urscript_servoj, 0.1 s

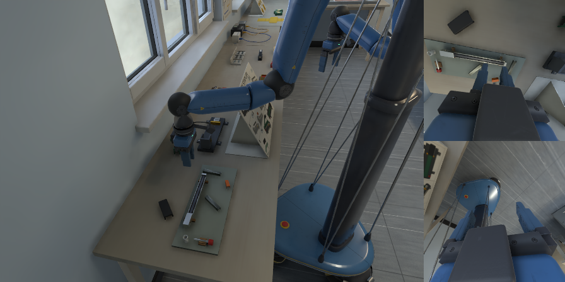R joints 8 -26 137 0 -111 -8, 260 -240 996, 0 0 -100, 0 -100 0, 94. L joints 68 6 88 0 -95 -27, 230 581 891, 0 0 -100, 66 -75 0, 30. Torso joints 818. Base. Camera -397 892 1501, 66 -44 -61, -59 -81 -6
servoj([0.1363, -0.4613, 2.3949, 0.0007, -1.9339, -0.1361]) # right
rq_move(0) # right
servoj([1.1812, 0.1086, 1.5417, 0.0009, -1.6529, -0.4649]) # left
rq_move(174) # left
set_torso([0.818])
set_base([0.000, 0.000, 0.0000])

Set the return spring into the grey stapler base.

servoj([1.3196, 0.1728, 1.4375, -0.0072, -1.6099, -0.6037]) # left
set_base([0.000, 0.000, -0.0002])
